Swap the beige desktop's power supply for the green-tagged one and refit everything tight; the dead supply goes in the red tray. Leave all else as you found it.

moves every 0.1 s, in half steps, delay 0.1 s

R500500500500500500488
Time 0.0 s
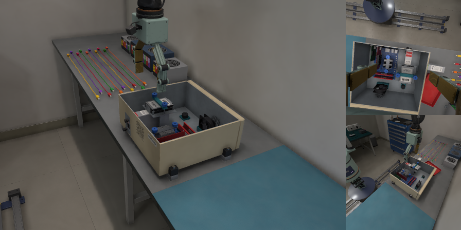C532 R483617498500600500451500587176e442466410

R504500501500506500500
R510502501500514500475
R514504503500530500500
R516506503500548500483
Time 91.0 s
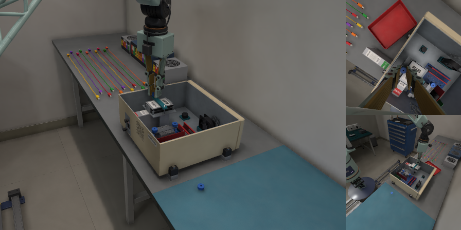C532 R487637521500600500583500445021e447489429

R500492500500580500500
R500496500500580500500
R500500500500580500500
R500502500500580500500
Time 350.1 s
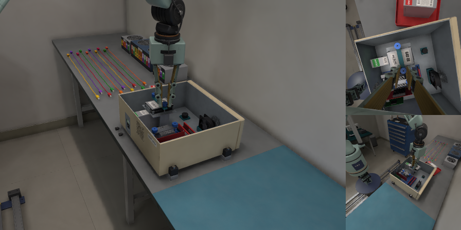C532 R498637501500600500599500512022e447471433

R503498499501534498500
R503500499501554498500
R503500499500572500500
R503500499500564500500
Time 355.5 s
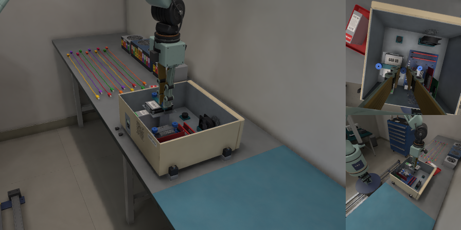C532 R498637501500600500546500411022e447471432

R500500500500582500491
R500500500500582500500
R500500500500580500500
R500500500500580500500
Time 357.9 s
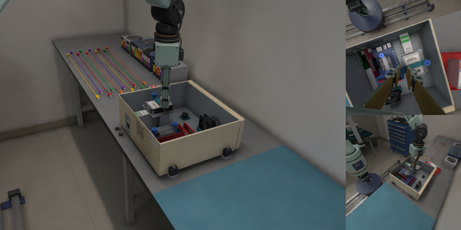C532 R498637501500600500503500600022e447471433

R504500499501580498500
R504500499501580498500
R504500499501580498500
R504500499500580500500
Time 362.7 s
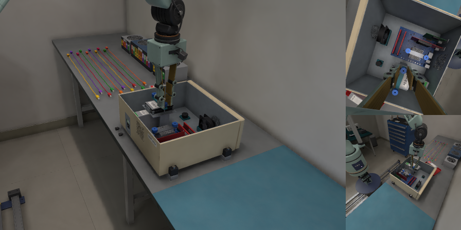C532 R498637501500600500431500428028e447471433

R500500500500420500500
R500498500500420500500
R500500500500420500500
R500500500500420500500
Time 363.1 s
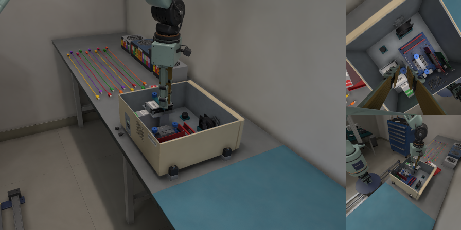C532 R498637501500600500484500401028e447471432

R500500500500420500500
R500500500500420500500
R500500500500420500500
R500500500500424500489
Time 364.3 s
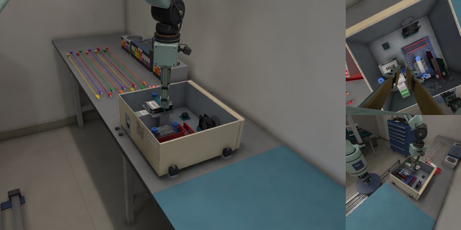C532 R498637501500600500486500401022e447471433

R502500501500580500500
R502500501500580500500
R502500501500580500500
R502500501500580500500
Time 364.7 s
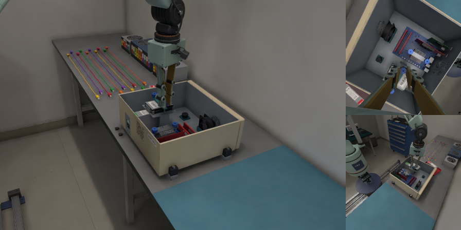C532 R498637501500600500432500427022e447471433

R502500501500580500500
R502500501500580500500
R502500501500580500500
R502500501500580500500
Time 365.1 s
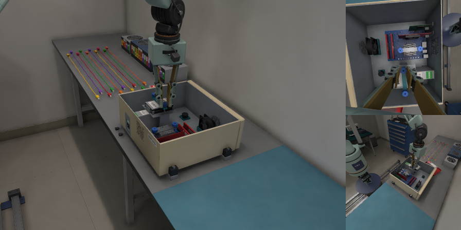C532 R498637501500600500402500478022e447471433

R502500501500580500500
R502500501500580500500
R502500501500580500500
R504500501500580500500
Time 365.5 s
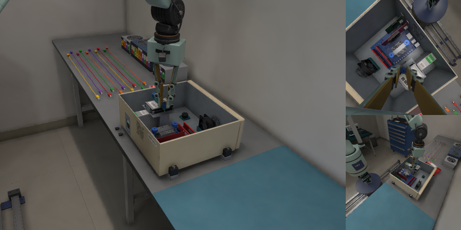C532 R498637501500600500407500538022e447471433

R504500501500580500500
R504500501501580498500
R504500501501580498500
R504500501501580498500
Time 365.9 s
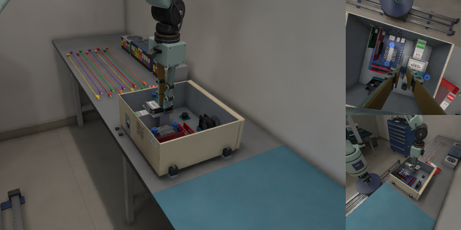C532 R498637501500600500445500584022e447471433

R504500501501580498500
R504500501501580498500
R504500499501580498500
R504500499500580500500
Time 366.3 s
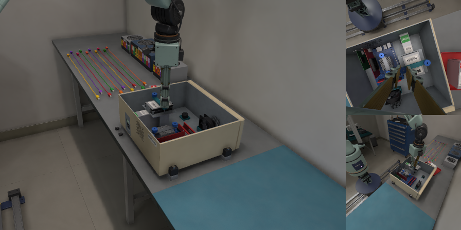C532 R498637501500600500503500600022e447471433

R504500499500580500500
R504500499501580498500
R503500499501580498500
R503500499501580498500
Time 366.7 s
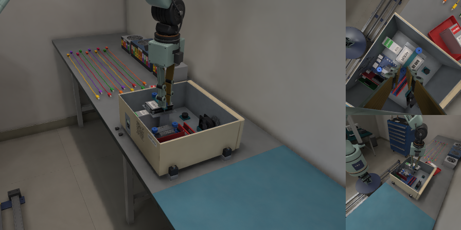C532 R498637501500600500559500581022e447471433

R503500499500580500500
R503500499500580500500
R503500499501580498500
R503500499498580499500
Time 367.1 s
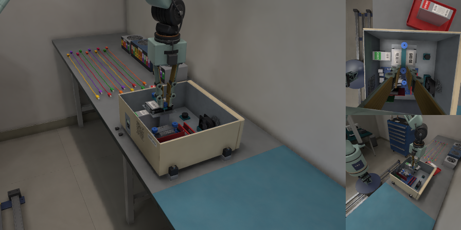C532 R498637501500600500594500533022e447471433

R503500499498580499500
R503500499501580498500
R503500499501580498500
R503500499500560500500
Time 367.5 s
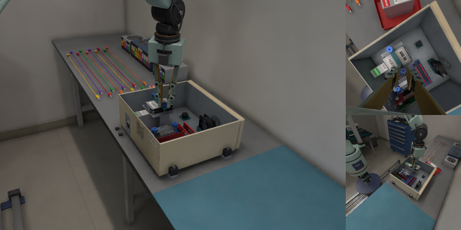C532 R498637501500600500596500473022e447471433

R503500499498526499500
hold
R501500498501500498500
hold
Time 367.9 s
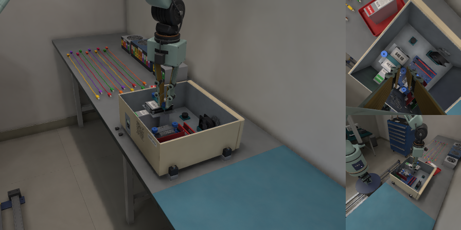C532 R498637501500600500589500455022e447471433

R500500500500500500500
hold
hold
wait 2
R501500498500466500510
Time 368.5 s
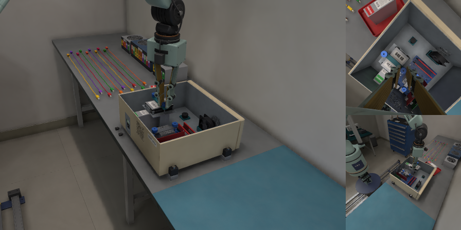C532 R498637501500600500589500454022e447471433

R501500498500432500506
R503500499500418500500
R502500501500418500500
R500502500500420500500
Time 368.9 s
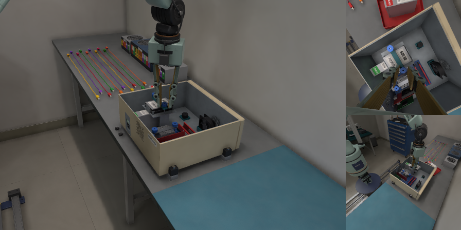C532 R498637501500600500600500493028e447471433

R498500499500420500500
R500500500500420500500
R500500500500420500500
R500500500500420500500
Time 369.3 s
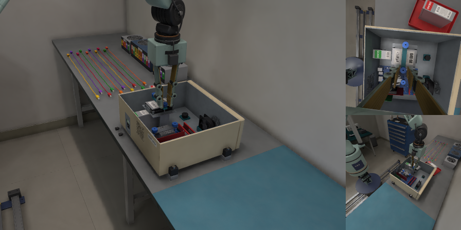C532 R498637501500600500586500551028e447471432

R500500500500420500500
R500500500500420500500
R500500500498420499500
R500500500498420499500
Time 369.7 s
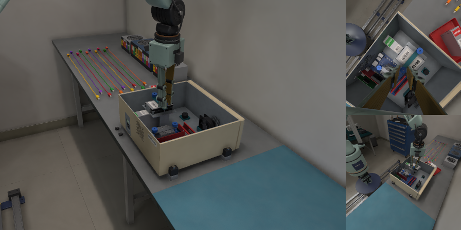C532 R498637501500600500542500591028e447471432

R500500500500420500500
R500500500500420500500
R500500500500420500500
R500500500500420500500
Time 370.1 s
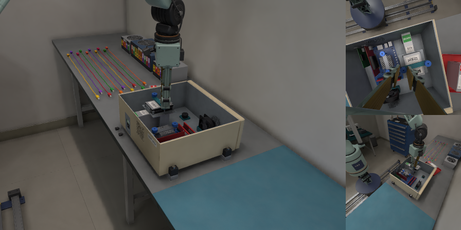C532 R498637501500600500482500598028e447471433

R500500500500420500500
R500500500500420500500
R500500500500420500500
R500500500500420500500
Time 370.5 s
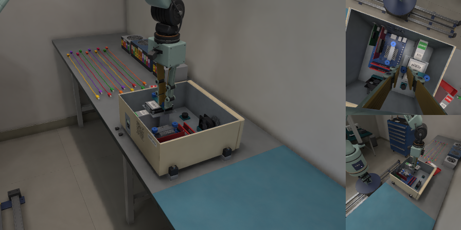C532 R498637501500600500429500571028e447471433

R500500500500422500500
R500500500498420499500
R500500500498420499500
R500500500500420500500
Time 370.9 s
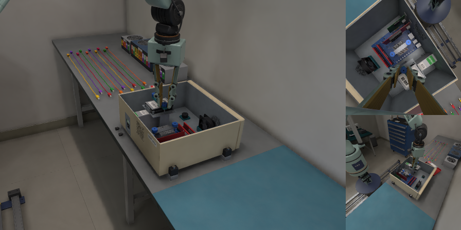C532 R498637501500600500402500518028e447471433

R502502501500420500500
R500500500500420500500
R500500500500420500500
R500500500500420500500
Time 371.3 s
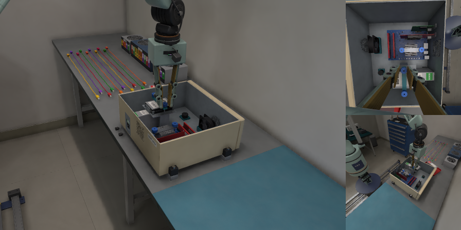C532 R498638501500600500409500459028e447471433

R500500500500420500500
R500500500500420500500
R500500500500422500500
R500500500500420500500
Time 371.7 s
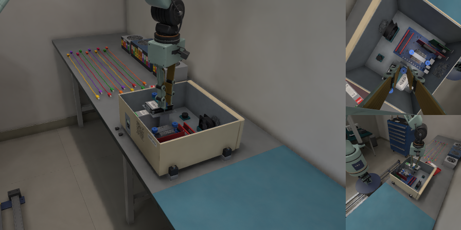C532 R498637501500600500449500414028e447471433

R500500500498420499500
R500500500498420499500
R500500500500420500500
R501498498500420500500
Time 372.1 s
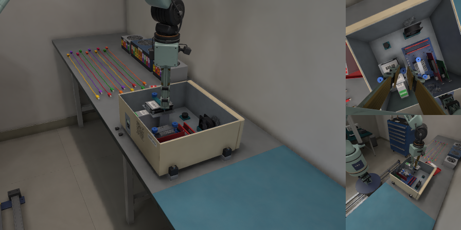C532 R498638501501600500506500400028e447471433

R500500500500420500500
R499502502499424502488
R500500500499476502500
R501500498500540500500
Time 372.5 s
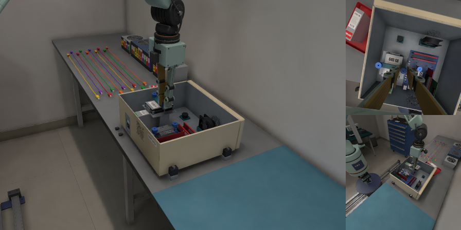C532 R498638501500600500561500421027e447471433

R501500498500574500500
R500500500500584500500
R500500500500584500500
R500500500500582500490
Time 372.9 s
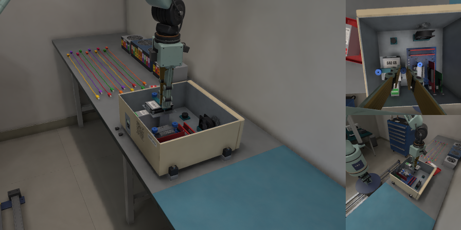C532 R498638501500600500523500403022e447471433

R500500500500582500500
R500500500500582500500
R500500500500582500500
R500498500500580500500
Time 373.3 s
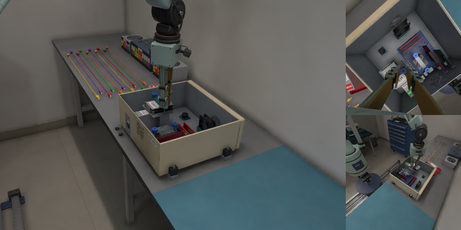C532 R498638501500600500462500407021e447471433

R500498500500580500500
R502498501500582500500
R502498501500582500500
R501498503500580500500
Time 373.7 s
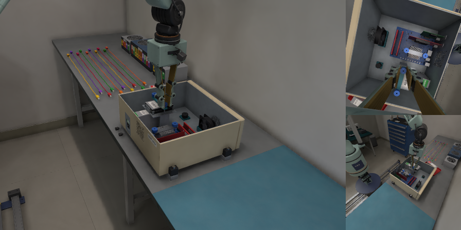C532 R498638501500600500416500446021e447471433

R501498503500580500500
R501498503500582500500
R501498503501582498500
R501498503501582498500
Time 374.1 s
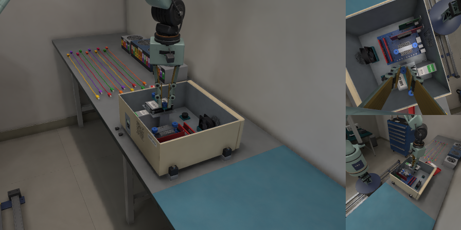C532 R498638501500600500400500505021e447471433

R504498501500580500500
R504498501500580500500
R504498501501582498500
R504498501501582498500
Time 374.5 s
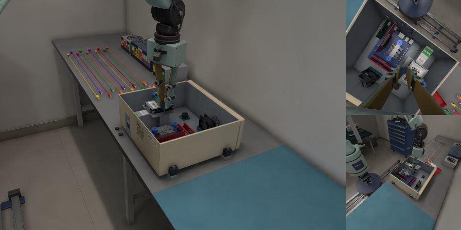C532 R498638501499600499421500561021e447472433

R504498501501582498500
R504498501501580498500
R504498501501582498500
R504498501500582500500
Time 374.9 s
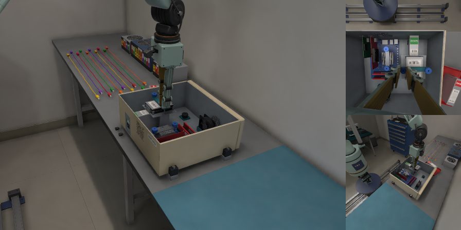C532 R498638501500600500471500596021e447471433

R504498499500582500500
R504498499501582498500
R504498499499580497500
R504498499501580498500
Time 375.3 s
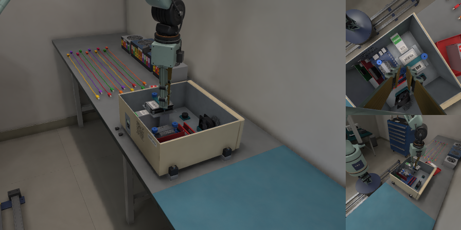C532 R498638501500600500532500595021e447471433

R504498499500582500500
R504498499500582500500
R503498499501582498500
R503498499501582498500
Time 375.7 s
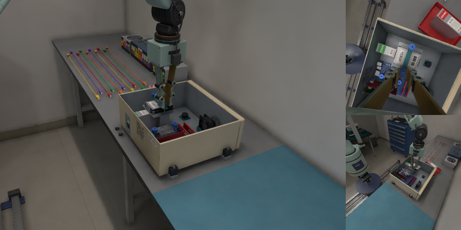C532 R498638501499600500580500560021e447472433

R503498499499578497500
R503498499498560499500
R503498499500540500500
R503498497501530498500
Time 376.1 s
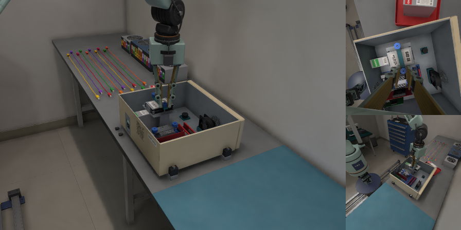C532 R498638501500600499599500510021e447472433

R503498499501530498500
R500500500500496500500
hold
R500500500500490500500
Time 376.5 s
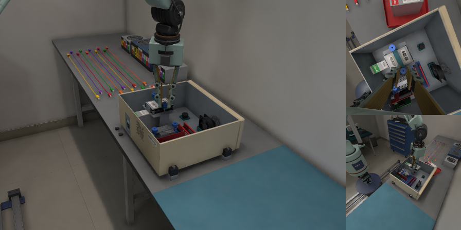C532 R498638501500600500600500497022e447472433

hold
hold
R500498500500526500500
R501496498500554500500
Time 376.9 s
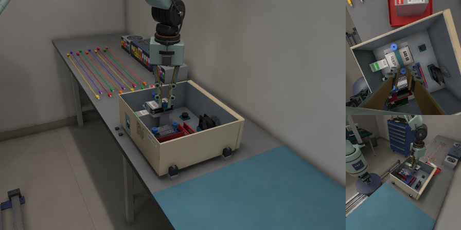C532 R498638501500600500600500501021e447472433

R501496498500566500500
R500496500500562500500
R502494501500538500500
hold
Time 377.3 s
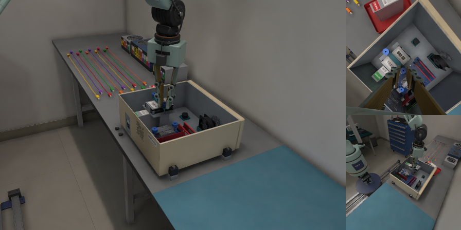C532 R498638501500600500592500460021e447472433

R500496500501504498500
hold
hold
hold
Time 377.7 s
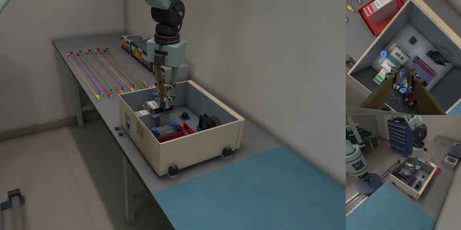C532 R498638501500600500589500454021e447471433

hold
R502496501500466500510
R502496501500432500507
R500496500498418499500
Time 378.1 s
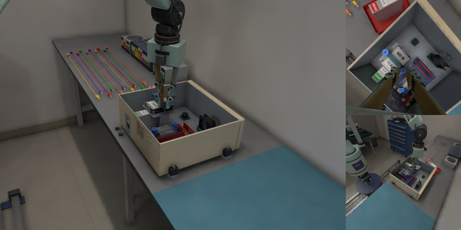C532 R498638501500600501595500470027e447471433

R498500499498416499500
R498502499500418500500
R501500498500418500500
R500500500500416500500
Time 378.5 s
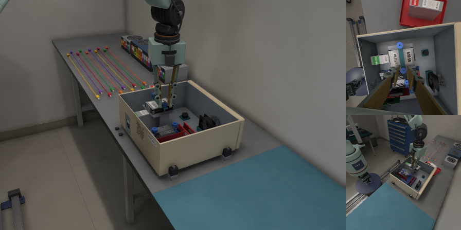C532 R498637501500600500595500531028e447471433

R500500500500416500500
R500500500500418500500
R500500500500420500487
R500500500500460500500
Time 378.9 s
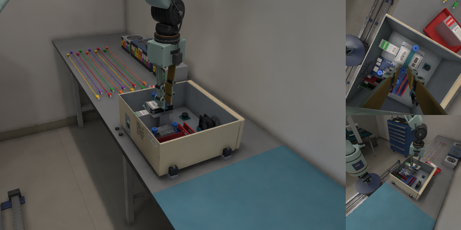C532 R498637501500600500558500581028e447471433

R500500500500526500500
R500500500500570500500
R500500500500584500500
R500500500500586500500
